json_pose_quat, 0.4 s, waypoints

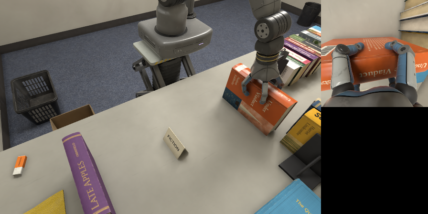R 474 80 121, 21 13 -97, 71 -70 5, 67, tips 0 -39 122, 39 0 123, 0 42 123, -42 0 123. Camera 701 -469 579, -56 35 -75, 51 86 2
{"arm": {"position": [0.474, 0.080, 0.121], "rotation": [0.022, -0.914, -0.386, -0.123], "gripper": 0.067, "thumb": [0.000, -0.039, 0.122], "index": [0.039, 0.000, 0.123], "middle": [0.000, 0.042, 0.123], "ring": [-0.042, 0.000, 0.123]}}

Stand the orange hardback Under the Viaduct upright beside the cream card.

{"arm": {"position": [0.463, 0.005, 0.188], "rotation": [0.046, -0.843, -0.436, -0.311], "gripper": 0.052, "thumb": [0.000, -0.007, 0.109], "index": [-0.006, 0.000, 0.099], "middle": [0.000, -0.005, 0.100], "ring": [0.005, 0.000, 0.100]}}
